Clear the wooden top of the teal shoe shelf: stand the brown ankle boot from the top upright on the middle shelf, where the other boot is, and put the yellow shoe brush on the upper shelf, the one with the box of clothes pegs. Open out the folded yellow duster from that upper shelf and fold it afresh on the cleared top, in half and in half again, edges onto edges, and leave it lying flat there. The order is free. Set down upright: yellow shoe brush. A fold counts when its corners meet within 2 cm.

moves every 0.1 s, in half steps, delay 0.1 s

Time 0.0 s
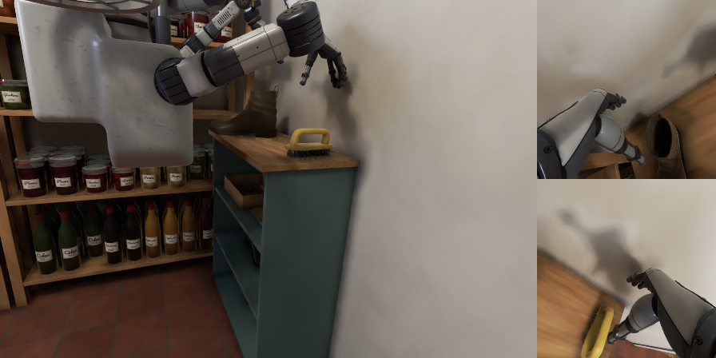C517 R534490481500600501592500539096t515488623i521606624m504606625r487607622l472604602e510469409 L492468561500600500408500461096t515512623i521394624m504394625r487393622l472396602e418463558

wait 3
Re502496499 Le497498502
R500502500e502494496 L500502500e495494506
Re504492495 Le493494508
Re504490495 Le493492508
Re504488495 Le493490508
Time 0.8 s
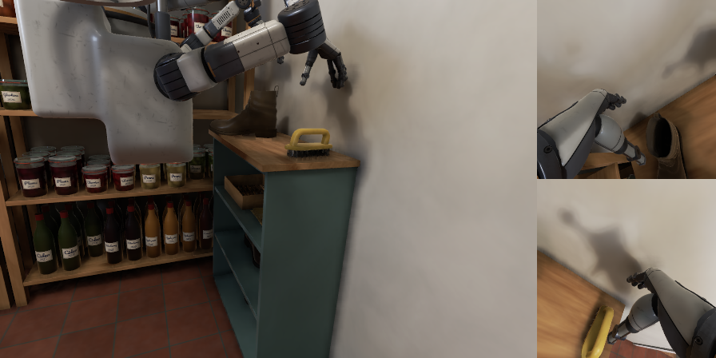C517 R534490481500600501592500539096t515488623i521606624m504606625r487607622l472604602e510468408 L492469561500600500408500461096t515512623i521394624m504394625r487393622l472396602e418463559

Re505488494 Le490488507
Re505486494 Le489488508
Re504484492 Le490486510
Re504482492 Le489484508
R500502500e505482494 Le489484508
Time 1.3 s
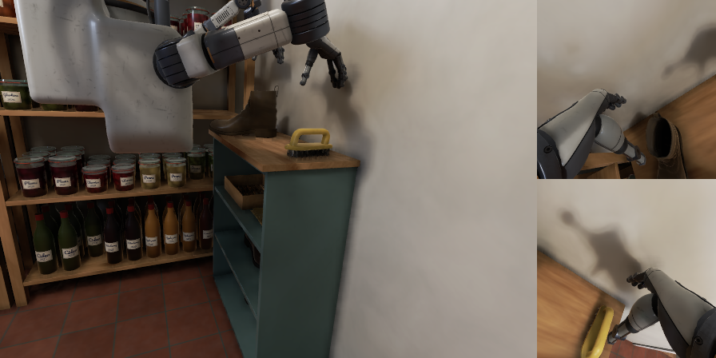C517 R534490482500600501592500539096t515488623i521606624m504606625r487607622l472604602e511464407 L492469561500600500408500461096t515512623i521394624m504394625r487393622l472396602e415459561

Re505480494 Le489482508
Re504480492 Le489480508
Re505480494 L500502500e489482508
Re505478494 Le488480507
R497500500e505478494 Le488478507
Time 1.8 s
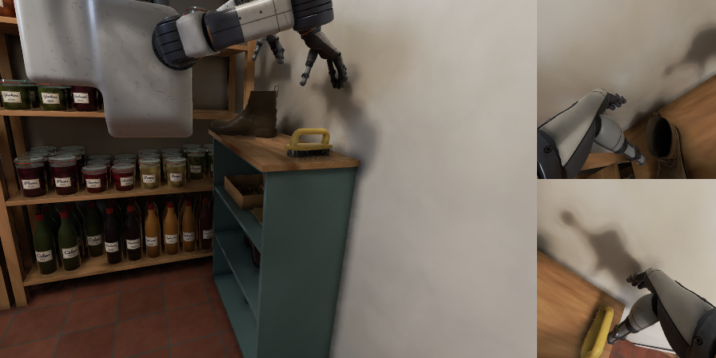C517 R534490482500600501592500538096t515488623i521606624m504606625r487607622l472604602e513459405 L492469561500600500408500461096t515512623i521394624m504394625r487393622l472396602e412454564

Re505478494 Le488478507
Re504476495 Le489476505
Re504478495 Le488476504
Re504478495 Le490476503
Re502480496 Le491476504
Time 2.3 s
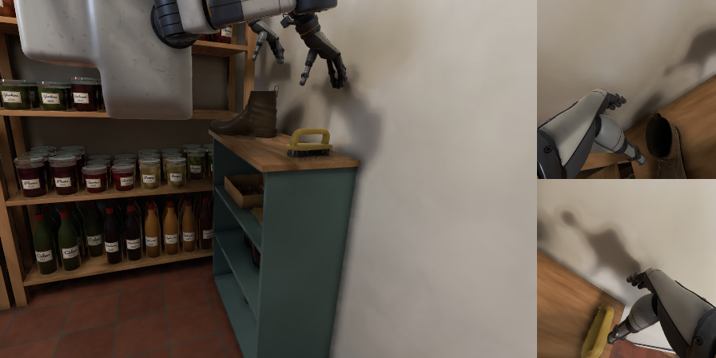C517 R534490481500600500592500538096t515488623i521606624m504606625r487607622l472604602e514453404 L492469561500600500408500461096t515512623i521394624m504394625r487393622l472396602e409448565

Re502478496 L501500502e491476504
Re502478496 Le491474504
Re502476496 Le490472503
R500500500501500502500e502476496 Le491472501
Re500480497 Le491474501
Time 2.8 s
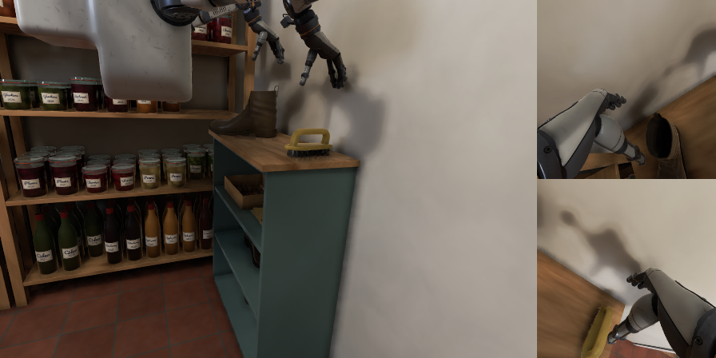C517 R534490481500600501592500538096t515488623i521606624m504606625r487607622l472604602e515446403 L492469561500600500408500461096t515512623i521394624m504394625r487393622l472396602e406441566

Re502482499 Le494476502
Re502478499 L500498500e494472502
Re500478500 Le493470500
R500498500e500482500 Le496476501
Re500488500 Le496482501
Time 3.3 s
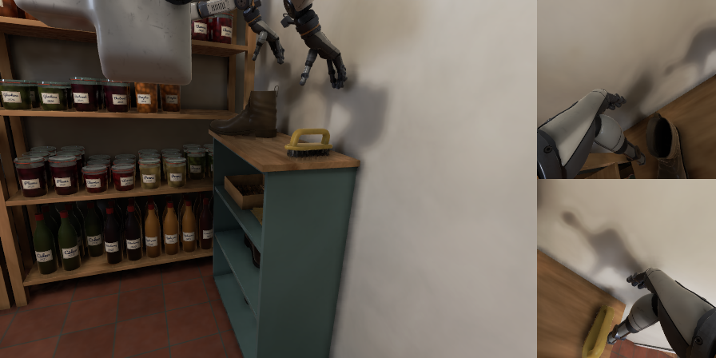C517 R534491481500600501592500539096t515488623i521606624m504606625r487607622l472604602e515441403 L492469561500600500408500461096t515512623i521394624m504394625r487393622l472396602e404433566

R498498501e500488500 Le496484501
Re502494499
R500498500 L500498500
Re500492500 Le500494500
hold
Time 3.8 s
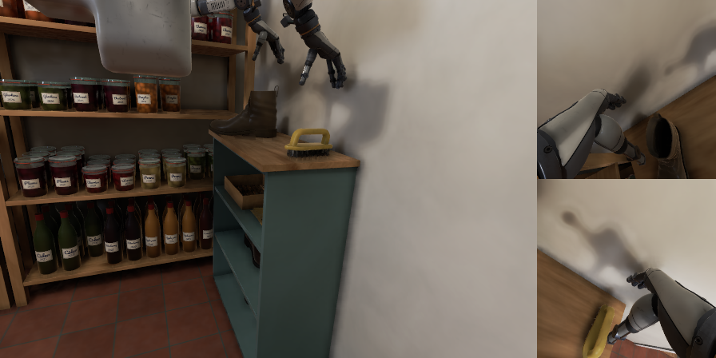C517 R534490481500600501592500539096t515488623i521606624m504606625r487607622l472604602e515438403 L492469561500600500408500461096t515512623i521394624m504394625r487393622l472396602e403430567

hold
hold
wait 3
Le502516503
hold
Le502518503
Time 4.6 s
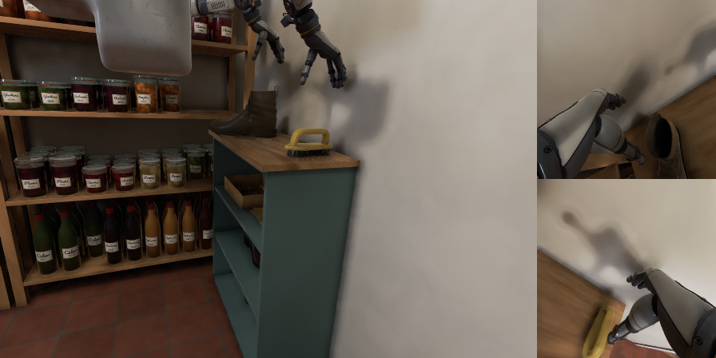C517 R534490481500600501592500538096t515488623i521606624m504606625r487607622l472604602e515437403 L492468561500600500408500461096t515512623i521394624m504394625r487393622l472396602e403430567

Le507520502
Le507518502
Le507516502
Le507518502
hold
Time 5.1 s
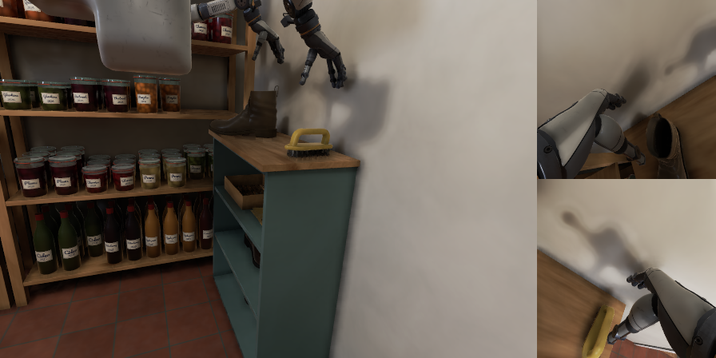C517 R534490481500600501592500538096t515488623i521606624m504606625r487607622l472604602e515437403 L492468561500600500408500461096t515512623i521394624m504394625r487393622l472396602e405435567

hold
hold
hold
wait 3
Re500498500 Le535592494
Le546612491
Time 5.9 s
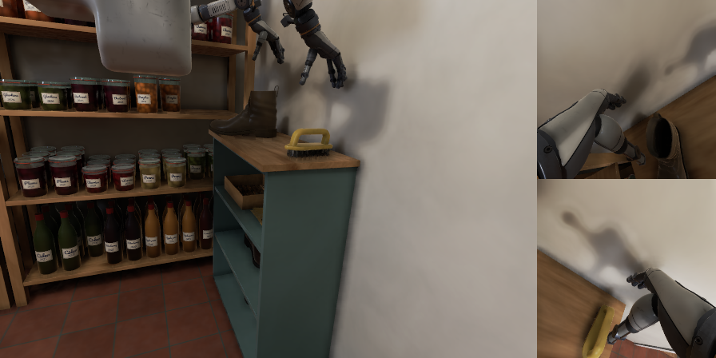C517 R534490481500600501592500538096t515488623i521606624m504606625r487607622l472604602e515437403 L492468561500600500408500461096t515512623i521394624m504394625r487393622l472396602e405437567

L495508504498498501500e541614488
Le534606482
Le530584480
hold
hold
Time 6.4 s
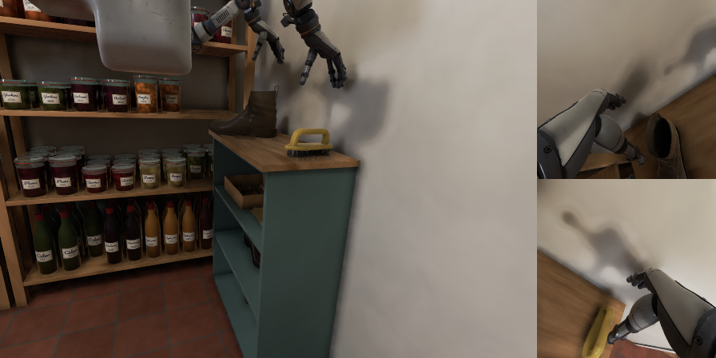C517 R534490482500600501592500538096t515488623i521606624m504606625r487607622l472604602e515437403 L492469561500600500408499461096t515512623i521394624m504394625r487393622l472396602e414457565

hold
hold
R499500496500504503500t500508501i500493501m500492500r500492500l500494503 L503502500502502496500
R498500487501508504500t500512501i500488501m500488500r500488500l500491505 L506504501505504494500
R498500477500514507500t500512501i500486501m500488500r500488500 L510506500510510490500
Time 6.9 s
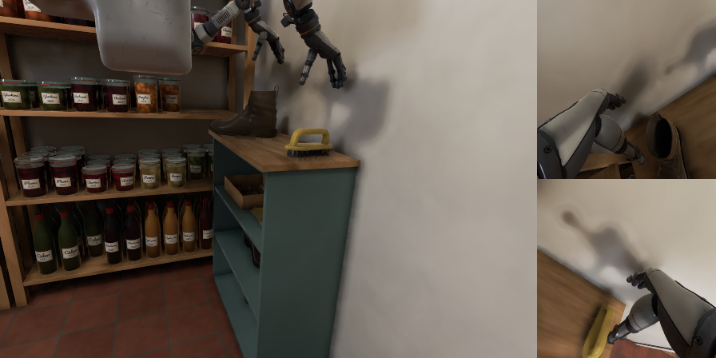C517 R534490481499600501593501537096t515489624i521604625m504605625r487605622l472603603e515437403 L492469561501600501408501462096t515512623i521394624m504394625r487393622l472396602e414457564

R498502470500522510500t500512500i500488500m500488500r500488500l501494503 L514508499514514485500
R497502462499528513500t500512500i500489500m500488500r500488500l501492503 L516512501517516483500e472514496
R496502461501530514500t500513500i500489500m500488500r500488500l501490502 L516514501520518480500
R497502458501532514500t500502500i500500499m500499500r500494500l500492501 L516516501522520479500
R496502461499534516500t501513499i500494499m500497499r500495500l500493500 L516514501522520479500
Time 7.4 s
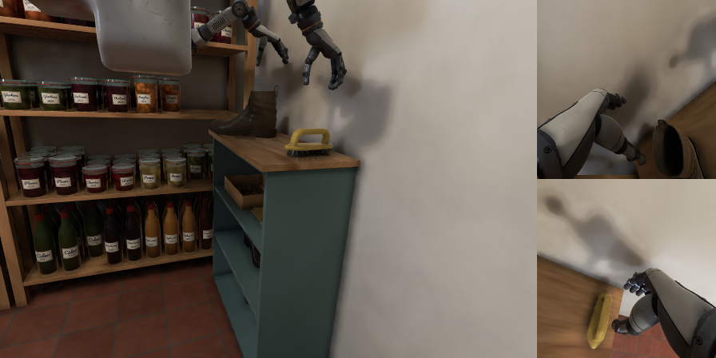C517 R533491473489599503598510517060t515509624i521584626m504585625r488585622l473589609e514437398 L497471562515598513405518475096t515512623i521394624m504394625r487393622l472396602e407460564

R496502464500534517500t500503500i500496500m500495500r500497500 L513514501522520479500
R497504465500532517500t500503500m500495500r500497500l500496500 L510514500522520479500
R495504466499532516500t500499500i500499500m500499500l500498500 L509514499525518480500
R495502469501532514500t501517497i500492499m500497499 L509514499525518480500
R496502471501534514500t499500500i500500501m500499500 L507514500523520481500
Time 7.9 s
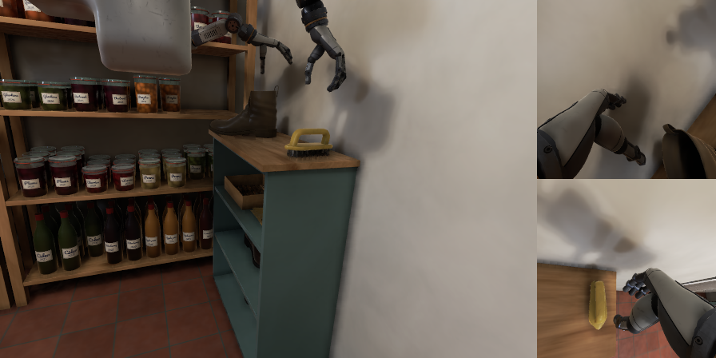C517 R531491463476597509596525486049t515515624i521578625m504580625r488579622l473581609e513438394 L501475563538588529408540499096t515512623i521394624m504394625r487393622l472396602e396461562

R497502472499534516500t499497500i500501500 L504514499523520481500
R497502475499532516500 L503514500523518481500
R497502475501532514500 L501514502523518481500
R495504476501534514500i500501500 L501512502525518480500
R496504478499534516500 L500512500525518480500
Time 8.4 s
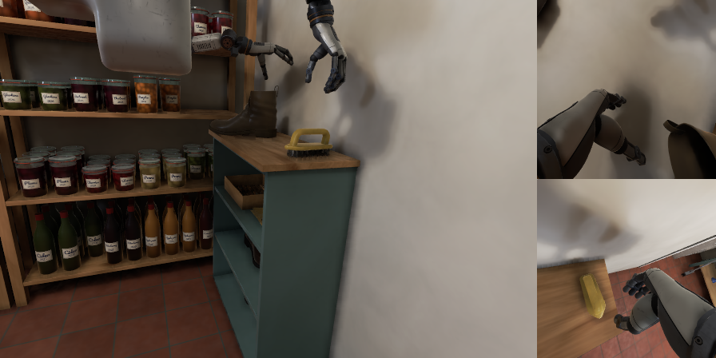C517 R530492456467593519583538458047t515516624i521578625m504579625r488579622l473581609e511438390 L503478563559571538419553525096t515512623i521394624m504394625r487393622l472396602e388463558

R496502481499532516500 L498512501524520482500
R496502481501532514500 L497510502524520482500
R497502482499534513500 L497508502524520482500
R497502482498534514500 L496508501524520482500
R497504485498532514500 L494508502525520484500
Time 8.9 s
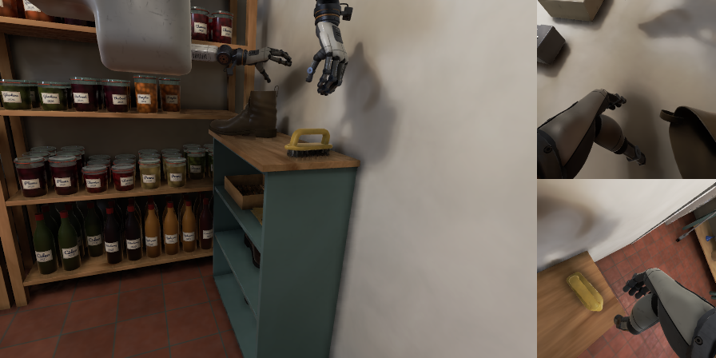C517 R528492451462587530559548435048t514516624i521578625m504579625r488579622l473581609e510439388 L503480564577550540437557552096t515512623i521394624m504394625r487393622l472396602e384463556

R497504485498532514500 L492508503525520484500
R497502485498534514500 L491508504524520485500
R496500488498534514500 L488506504524522485500
R496502488498532514500 L485506503524522485500
R496502488498532514500 L482506503524522485500
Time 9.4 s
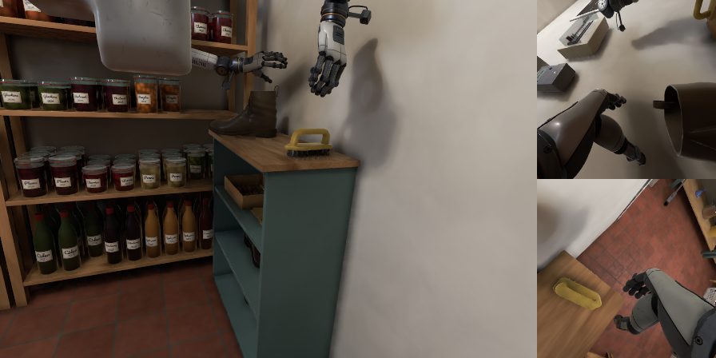C517 R527493447462583541529553420048t514516624i521578625m504579625r488579622l473581609e510440386 L501481564590528533457550575096t515512623i521394624m504394625r487393622l472396602e385460557

R497502490498534514500 L478508501525522487500
R497502490498534514500 L476510500525522487500
R497500490498534514500 L473512500525522487500
R499500491495534514500 L469512498526522488500
R499500491495532514500 L463514497525522490500
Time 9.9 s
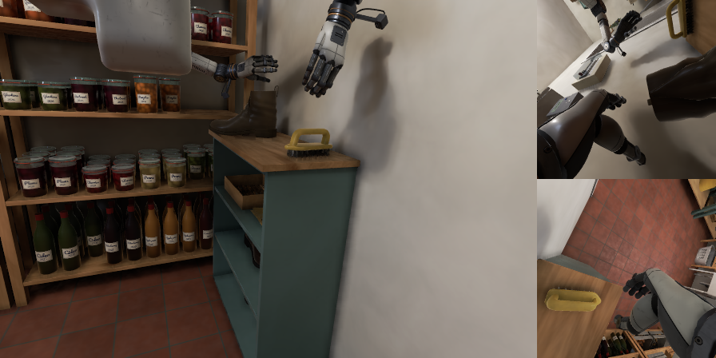C517 R526493444466579551494553415048t514516624i521578625m504579625r488579622l473581609e509442385 L495483564598509517481534592096t515512623i521394624m504394625r487393622l472396602e386460558

R499500491495532514500 L459518495525522490500
R499500491495532514500 L455520493525522490500
R499500491495532514500 L451524491525524490500
R500500493495530514500 L451524491523522491500
R501500494495524511500 L457520492519516491500
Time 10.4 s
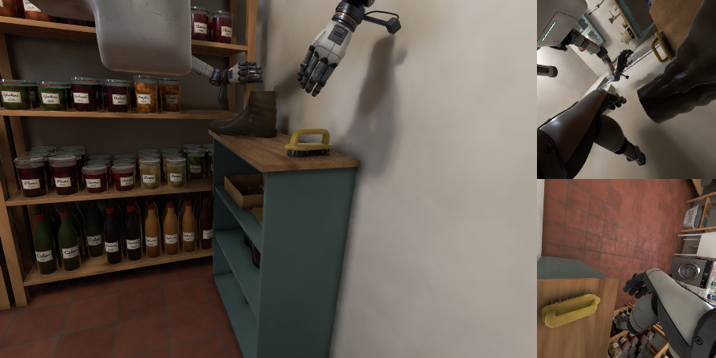C517 R526493442473577557462546420048t514516624i521578625m504579625r488579622l473581609e508442383 L483488562600497496504512599096t515512623i521394624m504394625r487393622l472396602e386460558

R501500494496516508500 L468516494512512493500
R499500496496510505500 L479510495509508496500
R499500498500506503500
hold
L500500500
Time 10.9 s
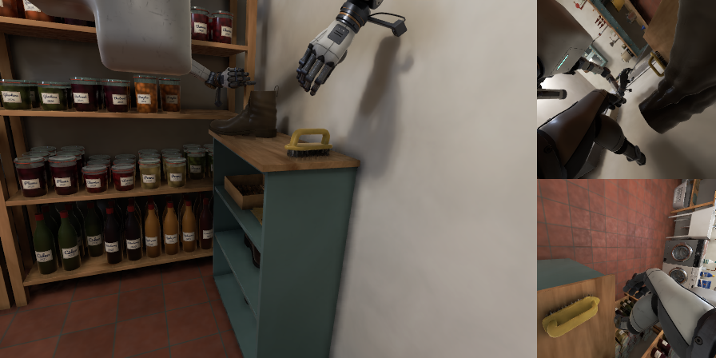C517 R526493441476577559447541425048t514516624i521578625m504579625r488579622l473581609e508443383 L475491560599492485515500599096t515512623i521394624m504394625r487393622l472396602e385460558

hold
L500504500
R500500500498504501500 L504516499500502500500
R502500499498508504500 L509530499
R502500496496514508500 L516548498500502500500
R501500494494520509500e499496498 L520562497500504500500
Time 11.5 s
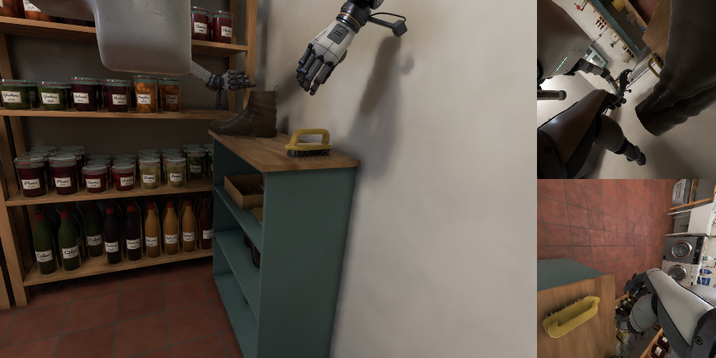C517 R526493441477577559445540427048t514516624i521578625m504579625r488579622l473581609e508443383 L476494560599492485515500599096t515512623i521394624m504394625r487393622l472396602e387464557

R501500494494526512500 L524558495500504500500
R502498493492530513500 L524550495t500496501i500505501m500505500r500505500l500503502
R501498492491532514500 L524540495
R501498492492532516500 L519530496500500503500i500507501m500505500r500505500l500503502
R504498492492530516500 L510518497t500493500i500506500m500505500r500505500l500504502
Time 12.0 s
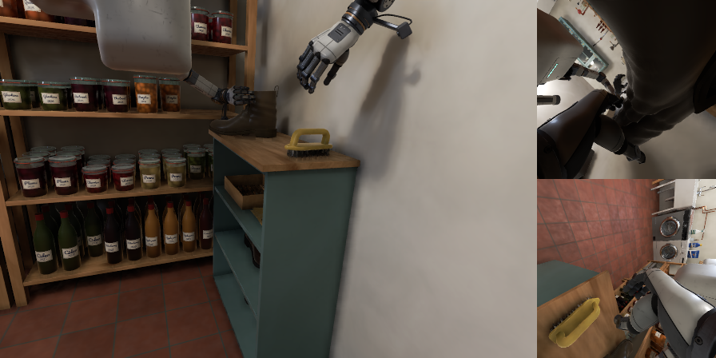C517 R527492439483579559424528441048t514516624i521578625m504579625r488579622l473581609e507443382 L482509559598492482518500598096t515509624i521399625m504397625r488397622l472398603e399476553

R504498492492530516500 L504508499t500494500i500505500m500505500r500505500
R502498493491530514500 L503502500t500494500i500504500m500505500r500505500l500503502
R504498492491530514500 Lt500495500i500505500m500505500r500505500
R504498492492530516500 Lt500494500i500505500m500505500r500505500l500502501
R504498492492530516500 Lt500494500i500505500m500505500r500505500l501505502
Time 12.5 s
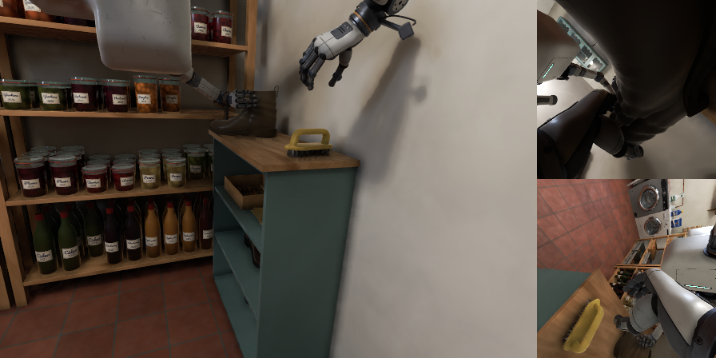C517 R528492437488582557407511464048t514516624i521578625m504579625r488579622l473581609e506443381 L484511558598493482518500598080t515501624i521407625m504405625r488404622l472403606e402478553

R504496492490530517500 Lt500494500i500499500m500505500r500505500l500505502
R504496492490530517500 Lt500494500m500505500r500505500
R505496494490530517500 Lt500495500m500505500r500505500l500505501
R507496492490530517500 Lt500495500m499500500r500505500l500507501
R507498492490530517500 Lt500499500i500501500r500502500l500502501
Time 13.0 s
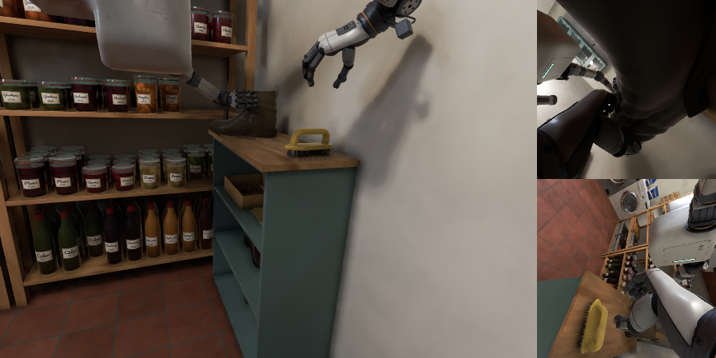C517 R529491435490585552401493492048t514516624i521578625m504579625r488579622l473581609e506444380 L484511558598493482518500598069t515493624i521407625m504410625r488412622l472409609e401478553

R507498492490530517500 Lt501482499i500510501m500505500r500502500
R506496491490530517500 Lt502465494i500519500m501512499r500504500
R506496491490528517500 Lt503453487i499526499m501516498r500507500
R507496492490528517500 L500496500
R509496491490530517500 L500490500t503455485i499527497m500517497r500508500l500503500
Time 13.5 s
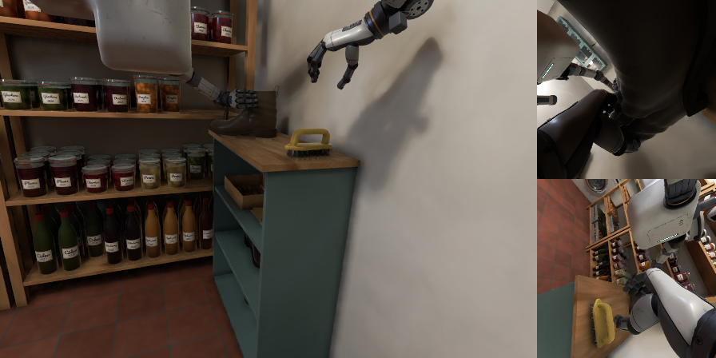C517 R531490432490588547405478521048t514516624i521578625m504579625r488579622l473581609e504444378 L484511558598493482518500598062t516488624i521410626m504411625r488413622l472411609e401478553

R509496491490528517500 L499478498t503456486i499527497m500517497
R506496491490528517500 L500466500r500508499
R507496490490530517500 L502458499
R507496490491528519500 L502458499
R509496491491528519500 L500466500t500457486i500526497r500507500
